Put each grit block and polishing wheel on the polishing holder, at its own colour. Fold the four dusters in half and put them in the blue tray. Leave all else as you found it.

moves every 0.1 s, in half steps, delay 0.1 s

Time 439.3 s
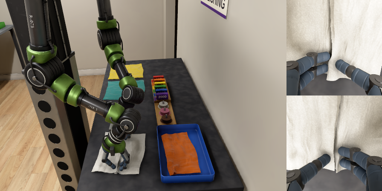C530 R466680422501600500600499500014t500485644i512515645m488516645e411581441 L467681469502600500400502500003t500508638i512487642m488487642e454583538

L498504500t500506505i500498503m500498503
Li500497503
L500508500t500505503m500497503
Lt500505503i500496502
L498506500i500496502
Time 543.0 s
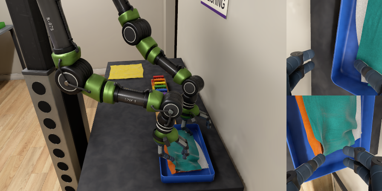C530 R526664418540592502591460504030t500476646i512523646m488523647e438583434 L557673470547588502412547496069t500544645i512458646m488458647e488570515

L491500513
L491500511
hold
L496500506
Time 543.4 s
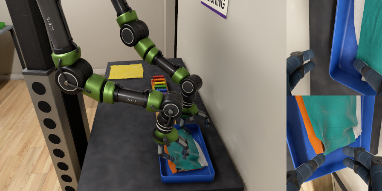C530 R526664418540592502591460504030t500476646i512523646m488523647e438583434 L556673472547588502412547495069t500543645i512458646m488458647e486572517

hold
Lt500503500
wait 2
R510498503t500492500i500508500m500509500 L498498502
R524498506500500498500t500483500i500517500m500517500 L498494502
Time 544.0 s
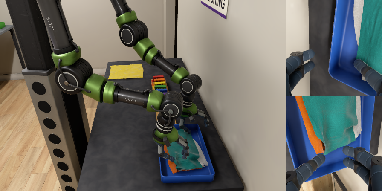C530 R527664418540592502591460504032t500475646i512524646m488524647e439583434 L556673473547588502412547495070t500544645i512458646m488458647e486572518

R542498507500500496500t500481500i500519500m500519500 L498492502
R553498510500500494500 L500492504
R561496510500500494500 L504494504t500499500
R563498511500500494500 L504498506t500498500
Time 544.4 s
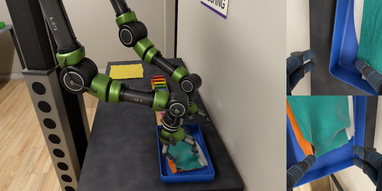C530 R535664419542591502590457504068t500456646i512542646m488542647e445582433 L556672473547588502412547496071t500546645i512458646m488458647e485573518

R563498511500500494500
R563500511500500494500 L502500504
R561502510500500494500
R559508510
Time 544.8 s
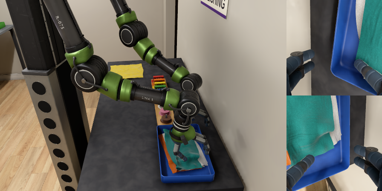C530 R546664421545589502589455504070t500456646i512543646m488542647e455580432 L557673473547588502412547496070t500545645i512458646m488458647e485573518

R552516508500498496500 L498500502
R544520507
R530522504
R520518503
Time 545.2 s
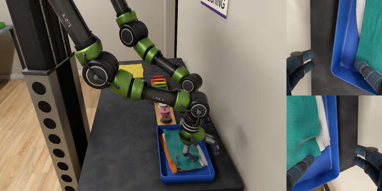C530 R554667422547588503588453505070t500456646i512543646m488543647e464576431 L557673474547588502412547496070t500545645i512458646m488458647e485573518

R510510503
hold
hold
hold
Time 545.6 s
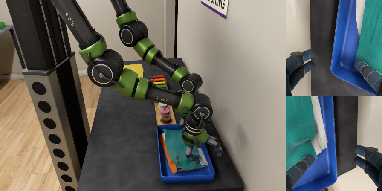C530 R556669422547588503588453505070t500456646i512543646m488543647e466575431 L557673474547588502412547496070t500544645i512458646m488458647e485573518

hold
R498502502 L500500500
R498506506 L502500500
R497510508 L502502500
R499510510 L500502502
R497508508 L500504502
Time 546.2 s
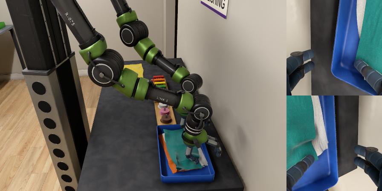C530 R556670423547588503588453505070t500456646i512543646m488543647e467575431 L557673473547588502412547496070t500544645i512458646m488458647e486572518

R498508506 L498504502
R498506502
R498506502
L500500502
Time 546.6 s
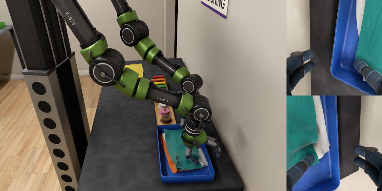C530 R555671423547588503588453505070t500456646i512543646m488543647e468575431 L557674473547588502412547496068t500543645i512458646m488458647e487572517

R500502500
Lt500502500
R500502500
R498502500
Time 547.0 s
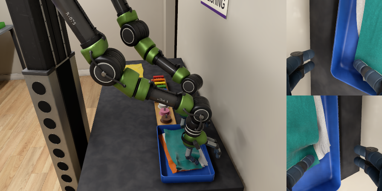C530 R555672423547588503588453505070t500456646i512543646m488543647e469575431 L557673473546589502412547496068t500543645i512458646m488458647e487572517

R496500498 Lt500502501
R494498494 L498500502
R493500491
R493500489 Lt500502500
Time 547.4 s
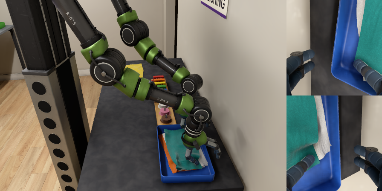C530 R555672423547588503588453505069t500456646i512543646m488543647e468575431 L557673473547588502412547495069t500544646i512458646m488458647e487572518

R493500487
R493500485 Lt500503500
R491500485 L498500502
R491500487
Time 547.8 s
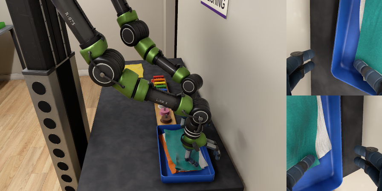C530 R554672420547588503588453505069t500456646i512543646m488543647e467575430 L557673473547588502412547495069t500544646i512458646m488458647e487572518

R493500489t500499499
R493500489
R495500492
Rt500498500
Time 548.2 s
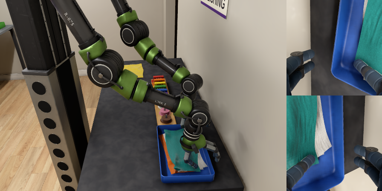C530 R553672418547588503588453505069t500457645i512543646m488543647e466575430 L557673473547588502412547495069t500544646i512458646m488458647e487572518

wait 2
Rt500498501
L496500502
R498500500 L494500502
L490500501t500503499
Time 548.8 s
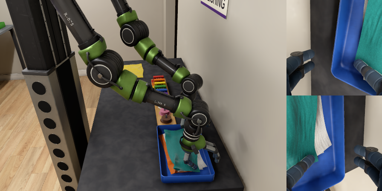C530 R553672418547588503588453505069t500456646i512543646m488543647e466575430 L557673473547588502412547495069t500544646i512458646m488458647e486572518

L488500501
L486500501
Rt500497500 L486500501
L486500501t500501500
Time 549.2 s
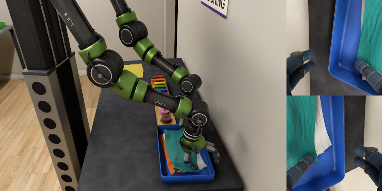C530 R553672418547588503588453505069t500456646i512543646m488543647e467575430 L555673473547588502412547496070t500545645i512458646m488458647e485573519

R498498502 L486500501
L486500501t500501501
R498500502 L488500501
L490500501t500501501
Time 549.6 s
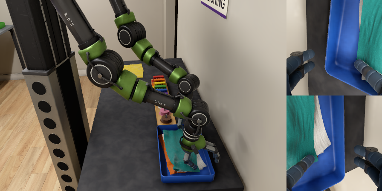C530 R553672418547588503588453505070t500456646i512543646m488543647e466575430 L553673473547588502412547495069t500544645i512458646m488458647e483574519

hold
hold
hold
hold
R496480500t500502500i500498500m500498500 L496480502t500498500i500502500m500502500
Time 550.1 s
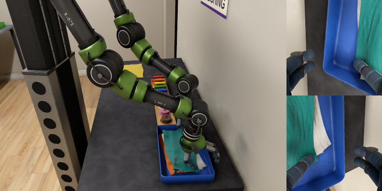C530 R553672418547588503588453505070t500456646i512543646m488543647e467575430 L553673473547588502412547495069t500543646i512458646m488458647e482574520

R492458501t500510499i500492500m500492500 L492460503t500491499i500507500m500507500
R477436510500504500500t500504500i500497500m500497500 L479434509500504500500t500496500i500503500m500503500
R458422523500506502500t500513498i500490499m500490499 L462420519500506502500t500488498i500510499m500510499
R437428540500508504500t500497500i500502500m500502500 L446422532500508504500t500503500i500498500m500498500
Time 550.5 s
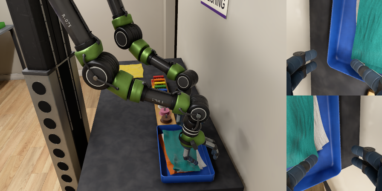C530 R550664419546589502589454503058t500462645i512538646m488537647e459578431 L550665474546589501411546497058t500537645i512462646m488462647e476578525

R426438553500510506500 L437434544500508506500i500498500
R421458564500510506500 L434454553501510508500
R421472572499512508500 L435468561501510508500
R420482576501512508500 L437480566501512508500
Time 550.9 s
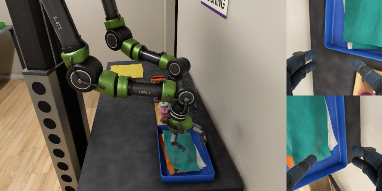C530 R538656429543590499590457498063t500459645i512540646m488539647e445582435 L540656482543590499410543502063t500540645i512461646m488460647e464582534

R420488578501512508500 L437486570501512508500
R420492580501510508500 L437490570501510508500
R420494580501510508500 L437492572501510508500
R422496583501510508500 L439494572501510508500
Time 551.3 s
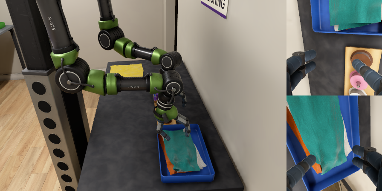C530 R526654440539592496592461493064t500459645i512540646m488540647e437583436 L531654492539592497408539507063t500541645i512461646m488460647e456583540

R422498581501510508500 L441496572501512508500
R422500583501510510500 L441498572501512508500
R422502581503512510500 L441500572501510508500
R424502581503512510500 L441502572501510510500
